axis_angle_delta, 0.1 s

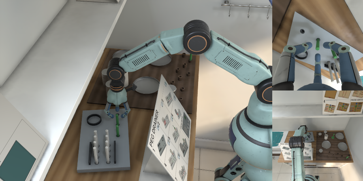R 616 49 98, 4 -1 -100, -22 98 -2, 36, tips 0 -26 146, 23 13 146, -22 13 146. Base. Camera 328 1128 1148, 14 -76 -64, -99 -17 -2

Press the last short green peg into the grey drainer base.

position: -1.3 -2.3 2.1; rotation: 0.08 0.13 -0.99 1.7; gripper: 3.7; thumb: 0.0 -0.1 0.1; index: 0.1 0.1 0.0; middle: -0.1 0.1 0.0
base: 0.0 0.0 0.0
